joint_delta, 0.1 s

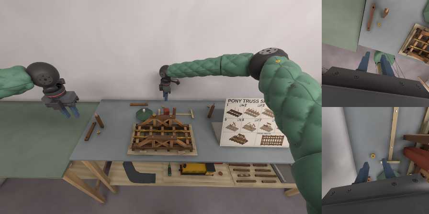R joints 93 18 -114 77 98 -68 -46, 889 -9 993, -1 0 -100, -97 -23 1, 38. L joints 114 83 -117 132 90 -86 -126, 541 430 1161, 0 -1 -100, 10 -100 1, 32. Torso joints 833. Base. Head 1 43. Camera 148 8 1596, 72 2 -69, 3 -100 0

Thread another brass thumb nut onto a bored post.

R472477493461490519471500 L498499499501498502501500 T503 B500500500 E499500
